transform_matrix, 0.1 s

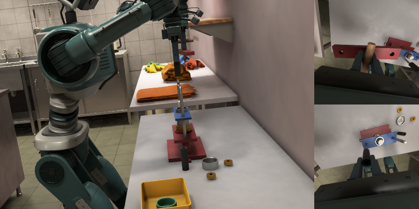R 386 66 344, 0 0 -100, 0 -100 0, 22. L 433 295 369, -1 0 -100, -1 -100 0, 22. Base. Camera 320 -1334 496, -2 97 -22, 99 -1 -11
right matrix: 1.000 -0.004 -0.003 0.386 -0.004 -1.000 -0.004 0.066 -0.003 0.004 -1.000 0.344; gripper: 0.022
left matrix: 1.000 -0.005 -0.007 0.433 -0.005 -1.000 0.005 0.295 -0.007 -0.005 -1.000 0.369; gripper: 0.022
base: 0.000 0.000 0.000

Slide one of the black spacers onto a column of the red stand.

right matrix: 1.000 -0.004 0.005 0.385 -0.004 -1.000 -0.006 0.067 0.005 0.006 -1.000 0.339; gripper: 0.000
left matrix: 1.000 -0.005 -0.006 0.433 -0.005 -1.000 0.005 0.295 -0.006 -0.005 -1.000 0.371; gripper: 0.000
